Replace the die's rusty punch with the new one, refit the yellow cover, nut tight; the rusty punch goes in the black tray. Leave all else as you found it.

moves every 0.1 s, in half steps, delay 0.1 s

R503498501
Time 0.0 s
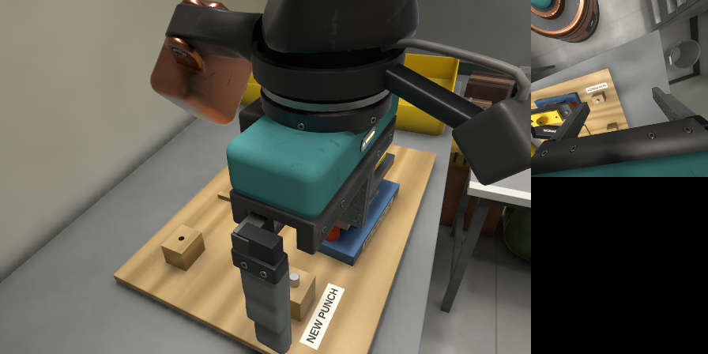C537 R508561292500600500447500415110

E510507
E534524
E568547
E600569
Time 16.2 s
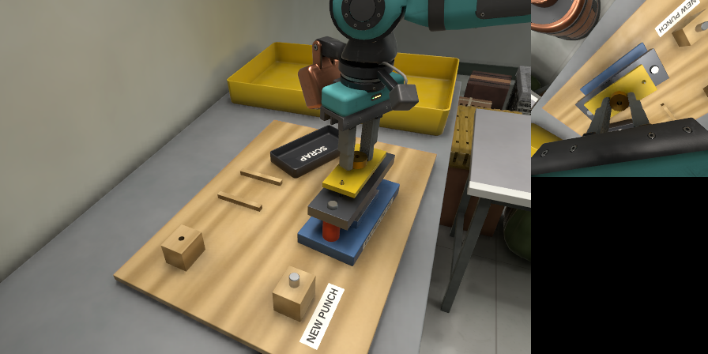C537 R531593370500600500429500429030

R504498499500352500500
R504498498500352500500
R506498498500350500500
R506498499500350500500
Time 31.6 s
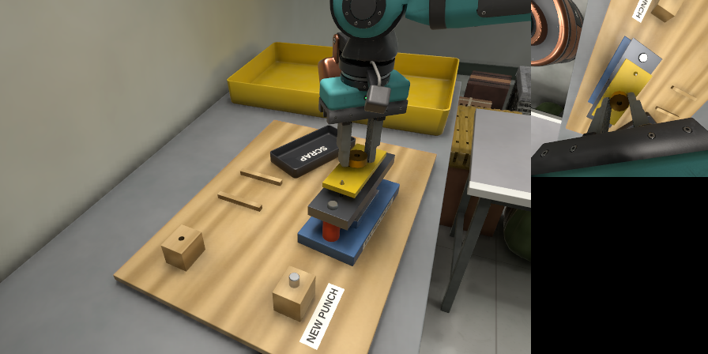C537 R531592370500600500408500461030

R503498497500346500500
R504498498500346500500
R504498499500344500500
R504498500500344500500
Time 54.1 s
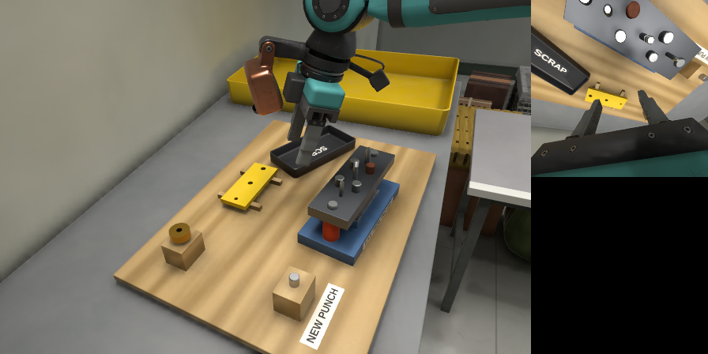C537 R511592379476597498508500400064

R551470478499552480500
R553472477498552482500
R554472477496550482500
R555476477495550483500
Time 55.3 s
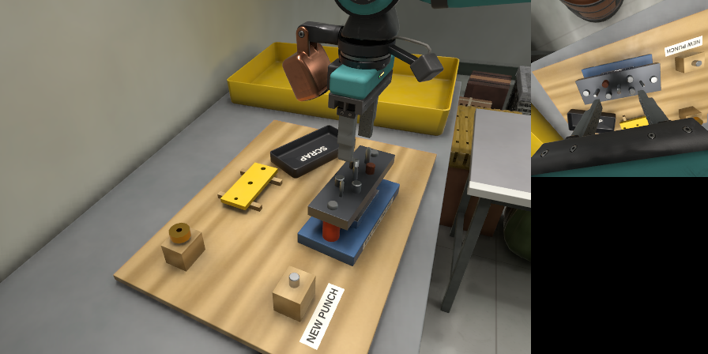C537 R531586370500600500445500416064

hold
hold
R515500504500500500460
R527502511500500500460
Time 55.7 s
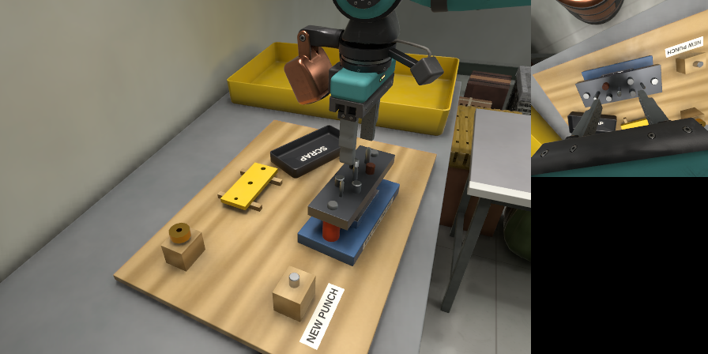C537 R531587370500600500445500417060

R542510516500500500473
R547520520
R539532515
R524540511
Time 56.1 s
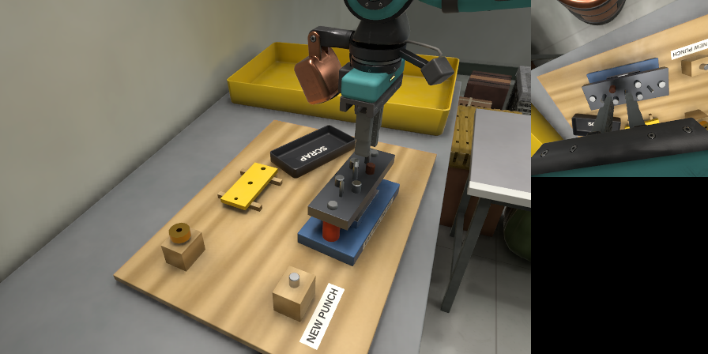C537 R536589372500600500445500417022

R512544504
R506542501
R504540499
R502534499
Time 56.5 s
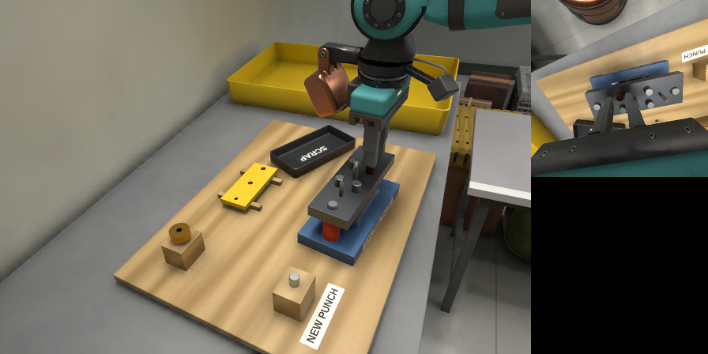C537 R538596373501600500445500417022

R502524499
hold
hold
hold
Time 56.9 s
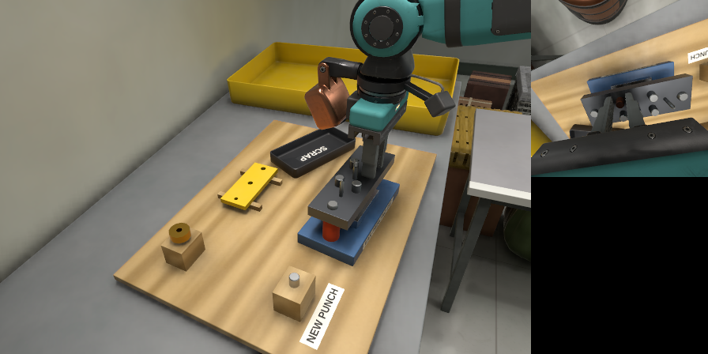C537 R538600373501600500445500417022

hold
R502498499501500502487
hold
hold
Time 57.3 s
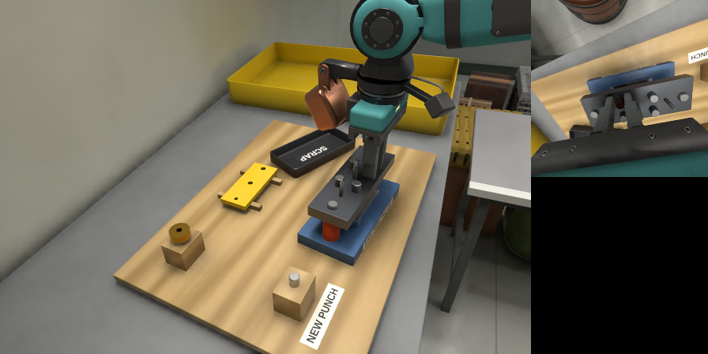C537 R538600373500600500445500417012

hold
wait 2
R502486499
R502472499
R502458499
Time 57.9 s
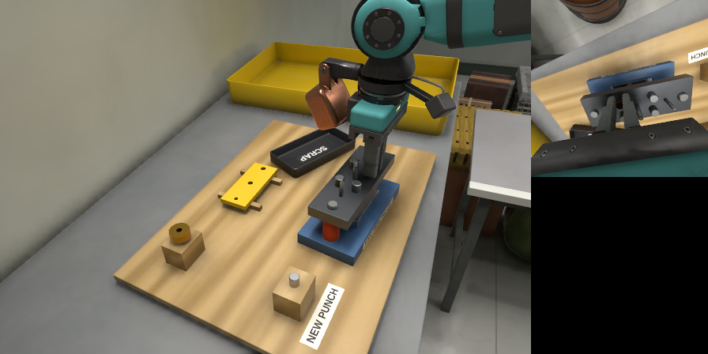C537 R538599373500600500445500417012

R502448499
R501442502
R501434504502500503500
R498428516506500508500
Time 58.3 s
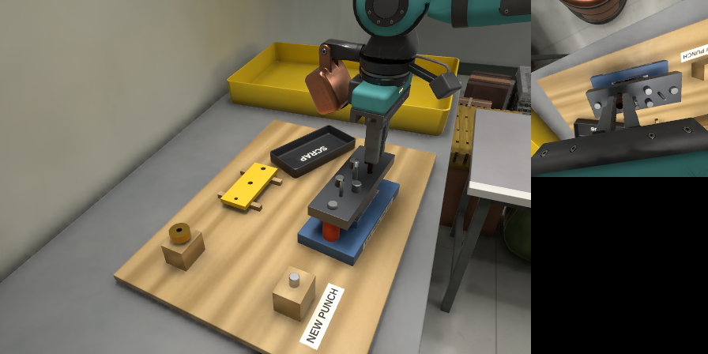C537 R538591373500600501445500417012

R495428532510500515500
R489444560514500522500
R484468585517500525500
R480498607520502530500
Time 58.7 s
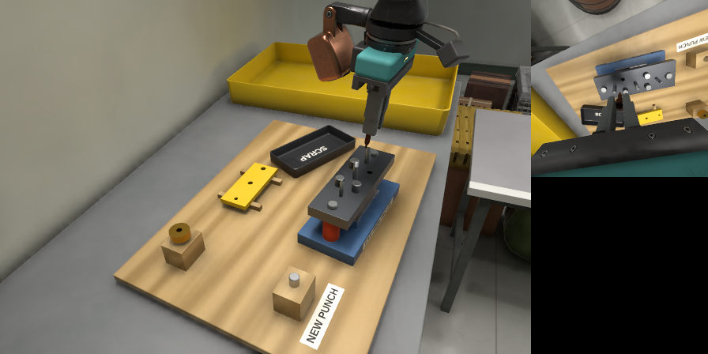C537 R537581380490599506445500417012

R476524619521500532500
R474544628523500535500
R474558628525500534500
R476566626526500536500
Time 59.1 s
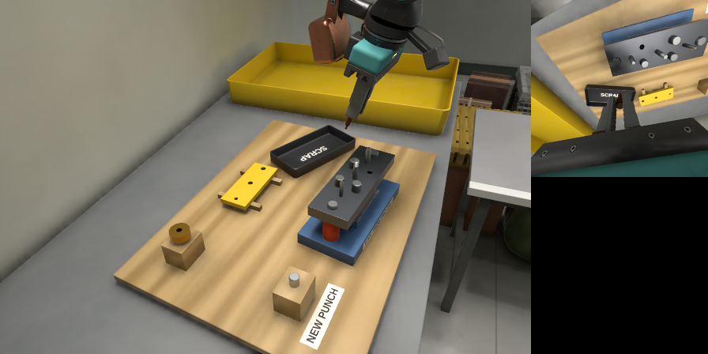C537 R532587399474595517445499417012

R477572621526500536500
R479574610523500535500
R482576593521502532500
R488568565515502523500
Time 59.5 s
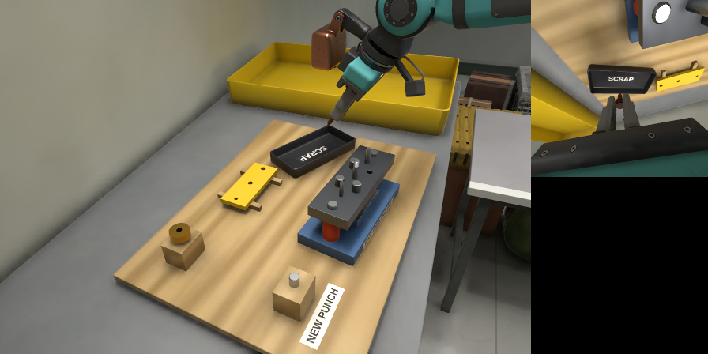C537 R529598417458586527445500417012

R493554540
R499534520507500507500
hold
R501506502
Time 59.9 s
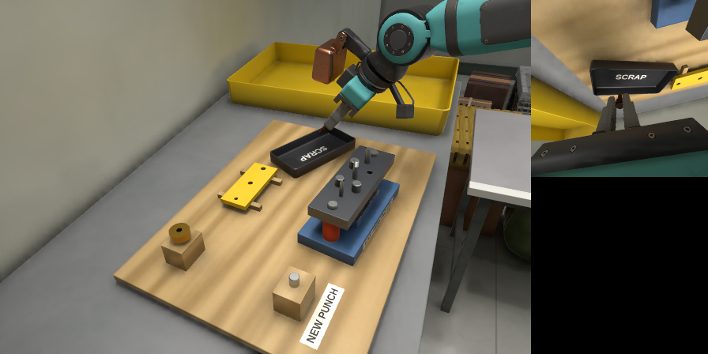C537 R528605422453582532445500417012

hold
hold
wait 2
R501512497500500500508
R501524497
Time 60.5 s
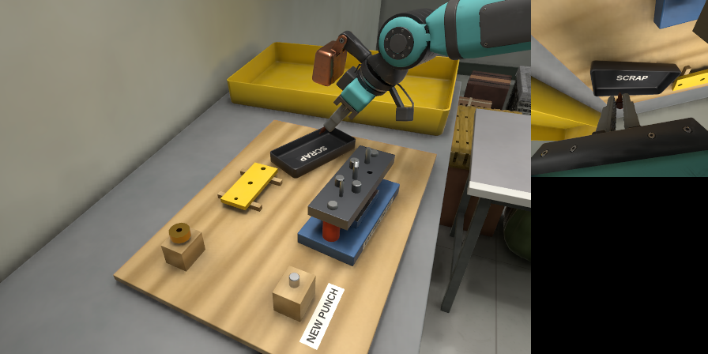C537 R528606422452582532445500417012

R501538497
R502542499
R502538499
R502534499
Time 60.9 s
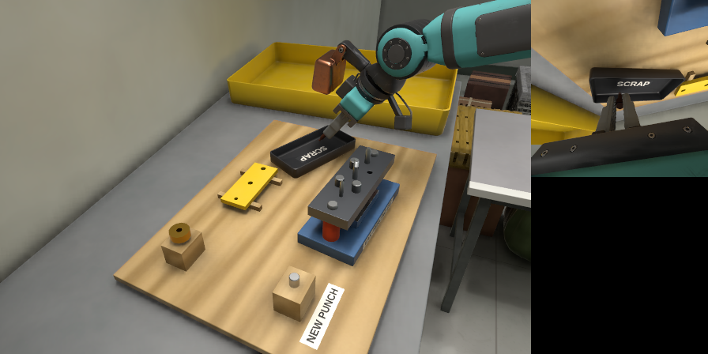C537 R528611422452582532445500417013

R502528499
R502526499500500500508
R500522500
hold
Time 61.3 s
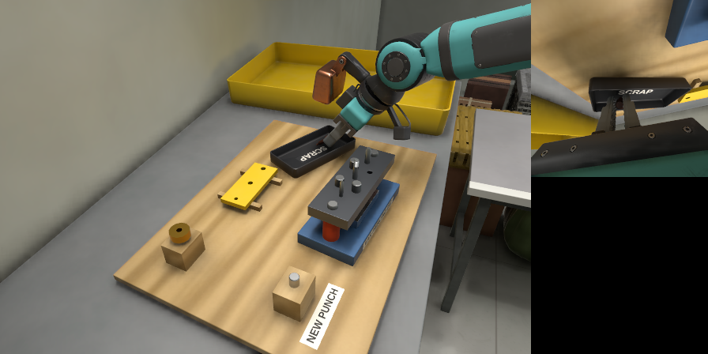C537 R528616422452582532445500417013

hold
hold
hold
hold
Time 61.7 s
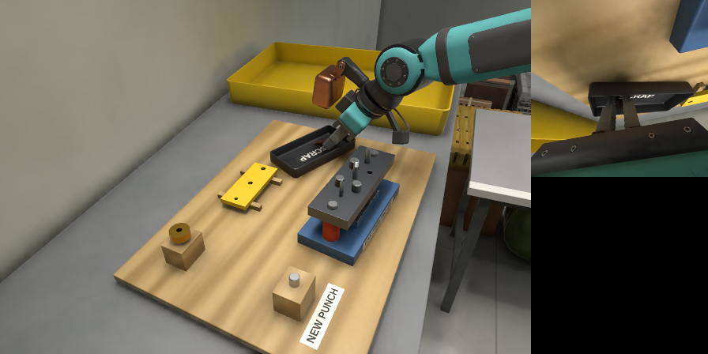C537 R528617422452582532445500417013

hold
R502498499500500500510
R502498499500500500509
hold
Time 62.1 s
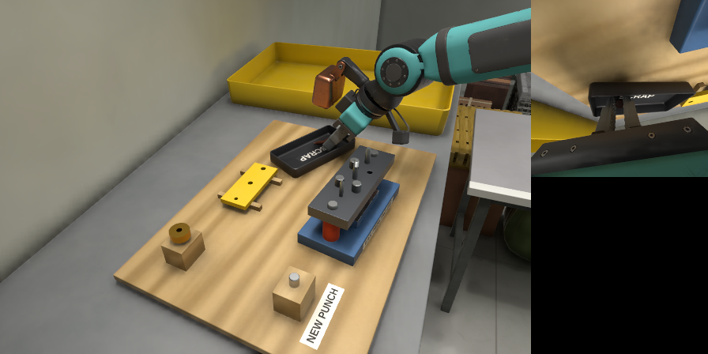C537 R528617422452582532445500417023

hold
hold
hold
R501482497
R499464496
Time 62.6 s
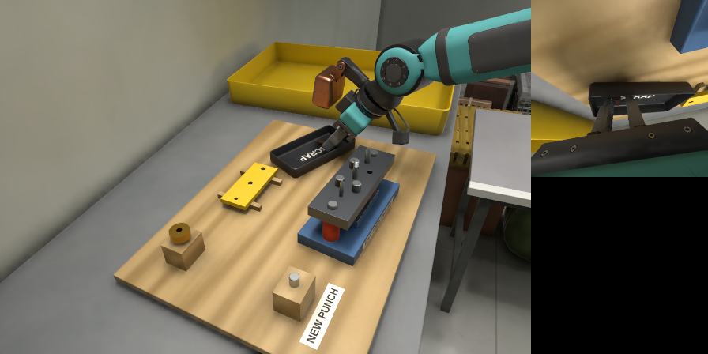C537 R528617422452582532445500417022

R497444485499500498500
R494432470497500495500
R487428437493500490500
R479432403489500483500
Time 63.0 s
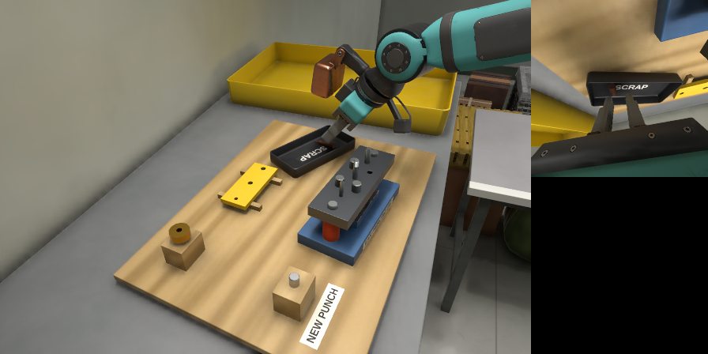C537 R527608418454583531445500417022

R470440376487500480500
R467448361486500478500
R466456352484500477500
R467462349484500477500
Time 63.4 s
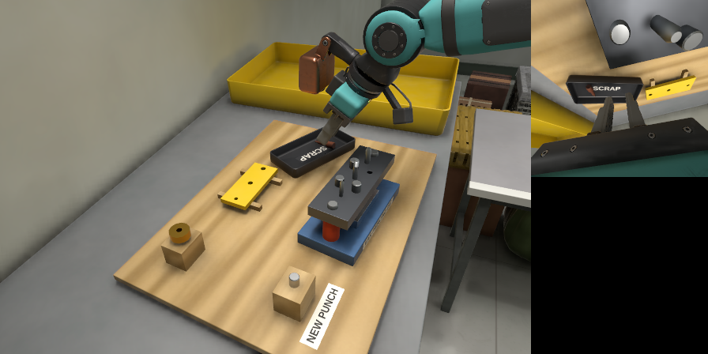C537 R522600399464590525445500417022

R467468346483500475500
R466472345482500476500
R465474343482500476500
R465478343483500478500
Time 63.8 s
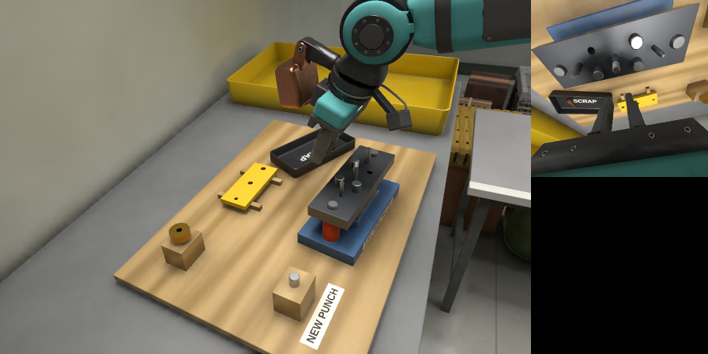C537 R517596376475595517444501417022

R465482343484500477500
R465486343484500477500
R465492343483500475500
R464502343482500476500
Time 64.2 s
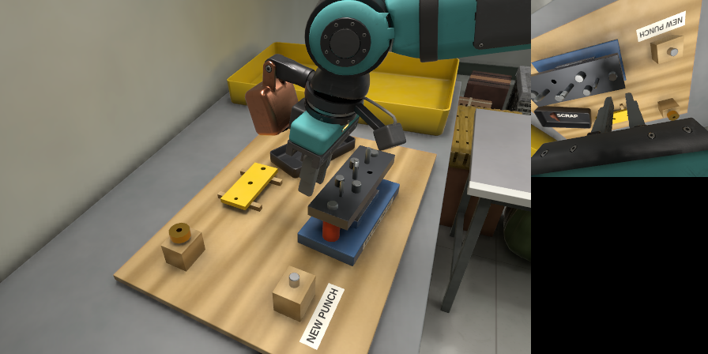C537 R511593352487599510444501417022

R467518354483500478500
R472532369485500481500
R480542405488500486500
R489544440492498491500
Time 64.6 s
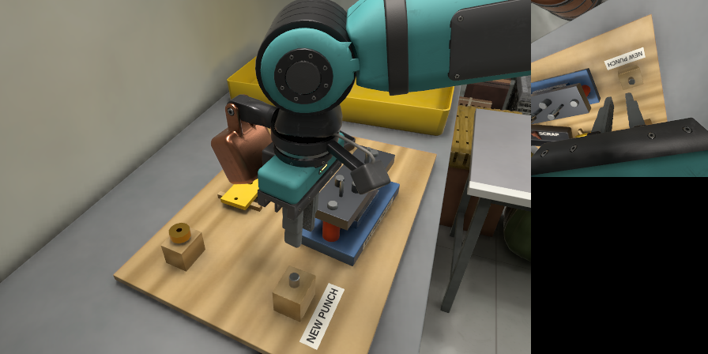C537 R506597331498600502444501417022

R494534470
hold
hold
hold
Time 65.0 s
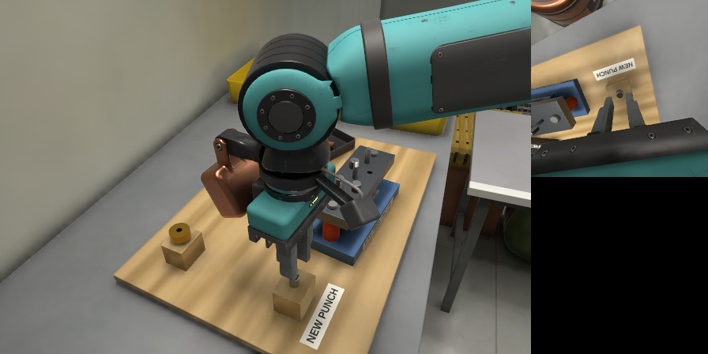C537 R505602327500600500445501417022

R503498501
R503498501
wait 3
R504496502
hold
hold
R504508502
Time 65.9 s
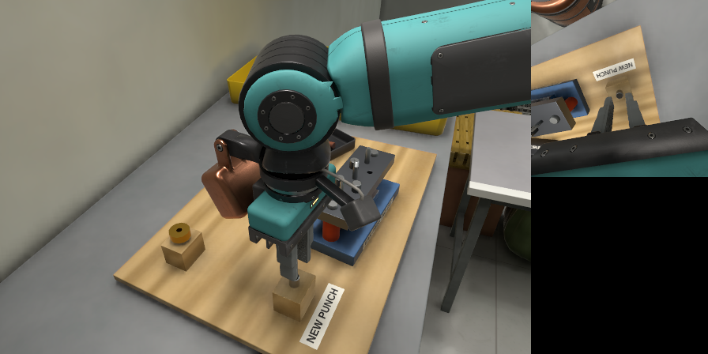C537 R505602328500600500445500417022

R504520502
R504532502
R503536501
R503536501
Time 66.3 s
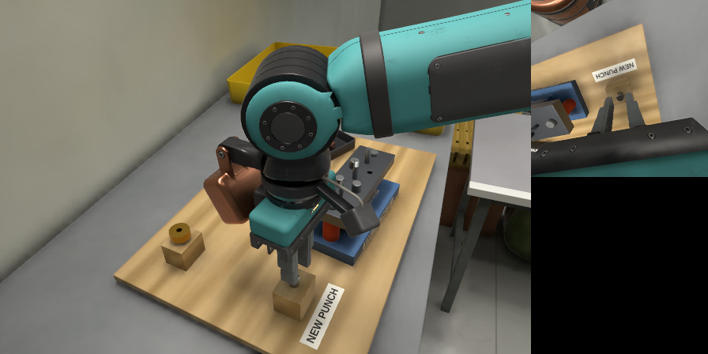C537 R505606328500600500445500417022

R503532501
hold
R503510501
hold
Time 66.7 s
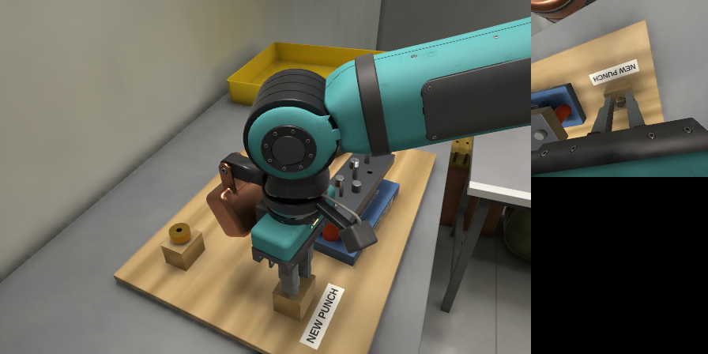C537 R505610328500600500445500417022

hold
hold
R503498501500500500487
hold
hold
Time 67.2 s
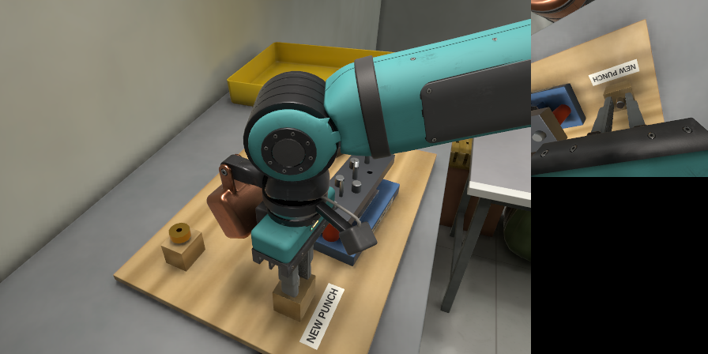C537 R505610328500600500445500417013

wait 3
R503484501
R503470501
R503454501
R503442501
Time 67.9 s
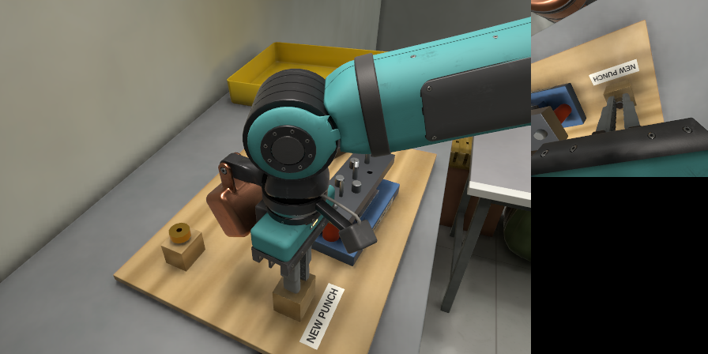C537 R505608328500600500445500417012

R506434506
R512426514
R529420536
R544414560
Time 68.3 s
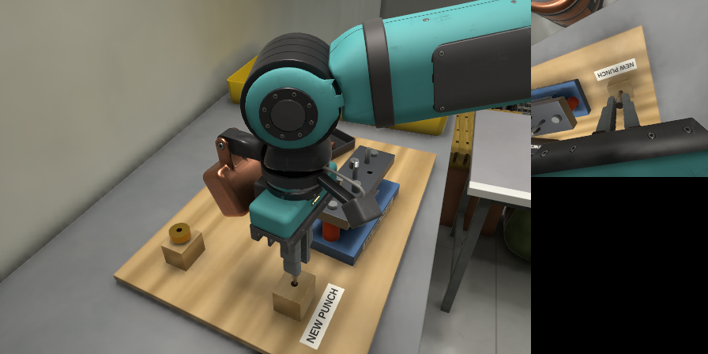C537 R506599329500600500445500417012

R561418582
R573424596
R579432606
R584438610
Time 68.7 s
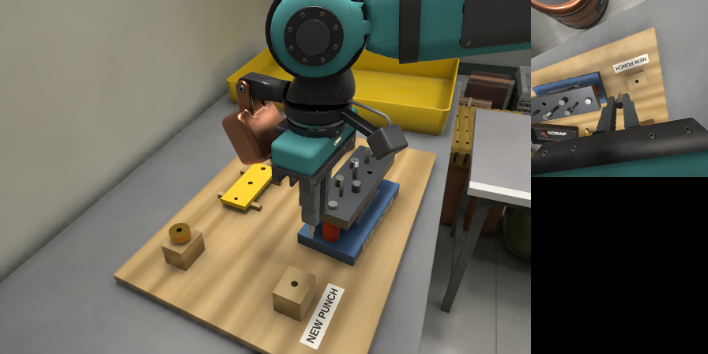C537 R515586341500600500445500417012

R585446614
R586456616
R584476612
R579496606
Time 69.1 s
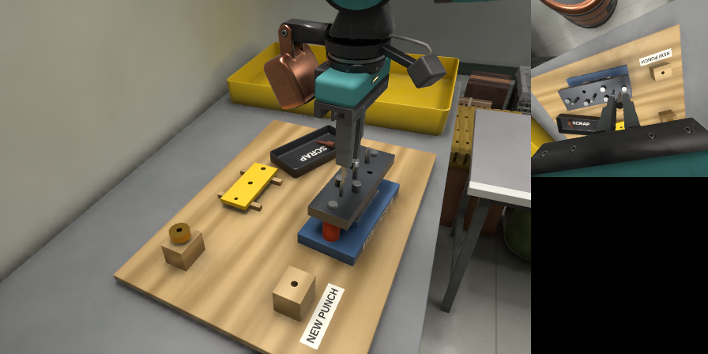C537 R527579358500600500445500417012

R566526586
R550550565
R531558539
R519554521
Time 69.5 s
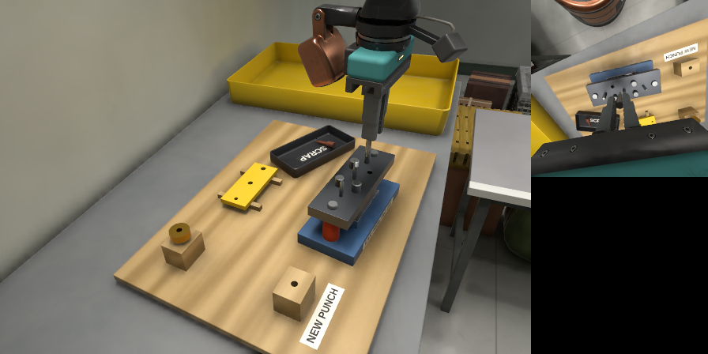C537 R537583371500600500445500417012

R510536508
hold
hold
hold
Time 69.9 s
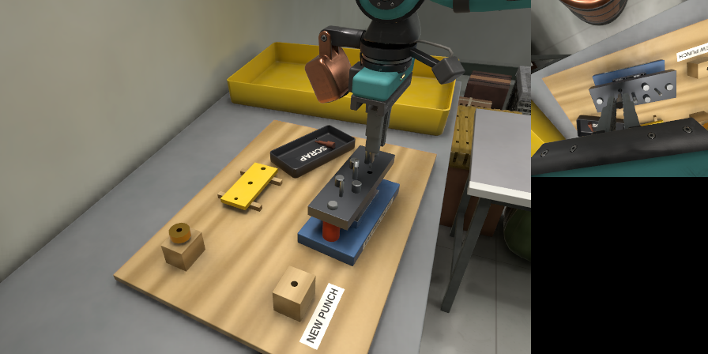C537 R538589373500600500445500417012

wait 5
R501498497
hold
hold
hold
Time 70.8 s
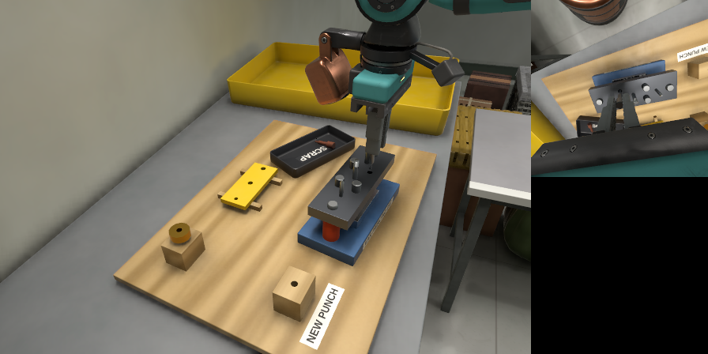C537 R538589373500600500445500417012

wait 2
R500502500
R500506500499500498500
R500510500
R502512499
R503512501
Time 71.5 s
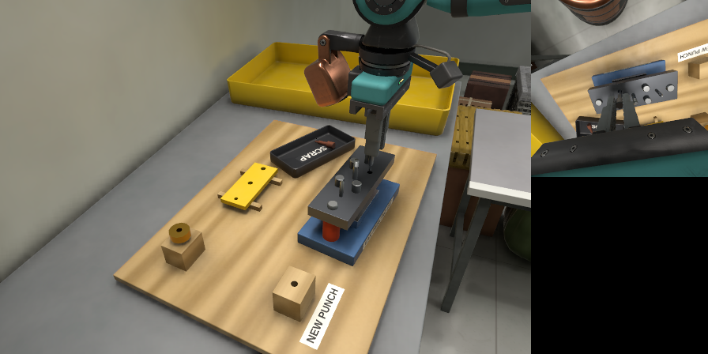C537 R538590373501600500445500417012

R503514501
R503514501
R502514499
R502514499
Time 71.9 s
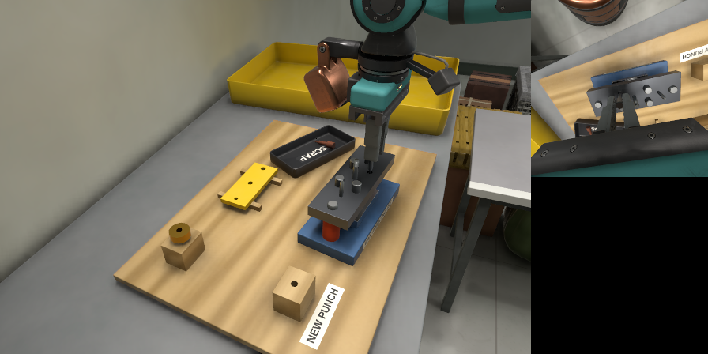C537 R538593373501600500445500417012

R502514499
R502514499
R502514499
R502514499
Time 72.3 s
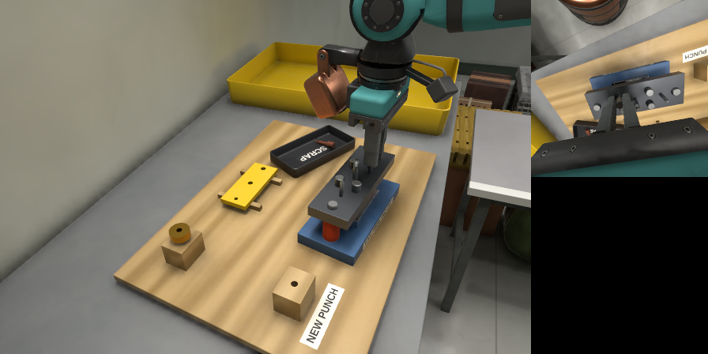C537 R538595373501600500445500417012

R502514499
R502514499
R502514499
R502514499
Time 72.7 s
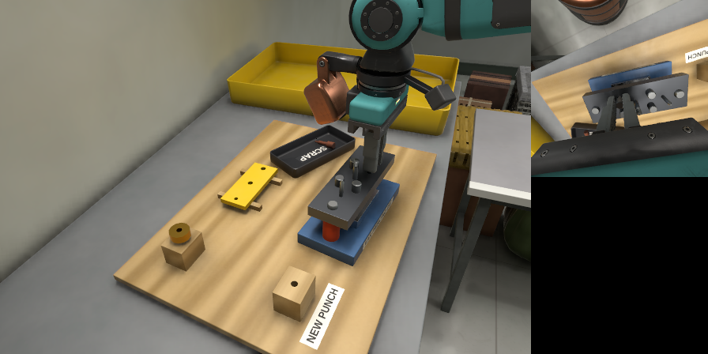C537 R538598373501600500445500417012

R502514499
R502514499
R502510499
hold
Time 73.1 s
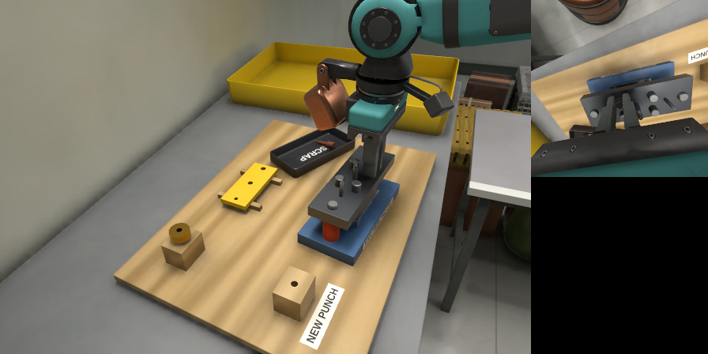C537 R538600373501600500445500417012

R502498499500500500500
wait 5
R502498499500500500510
R503498501500500500508
hold
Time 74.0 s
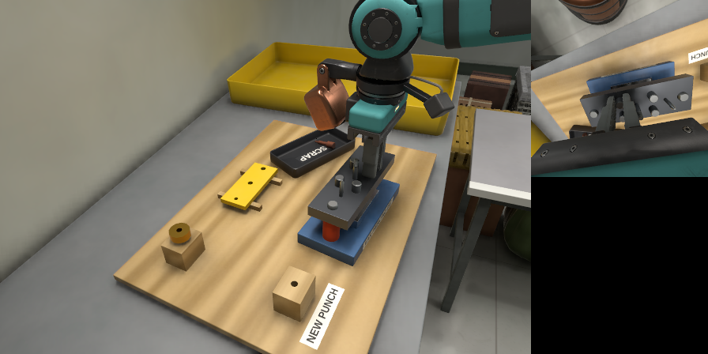C537 R538600373501600500445500417022

hold
hold
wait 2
R502482499500500500540
R502466499500500500540
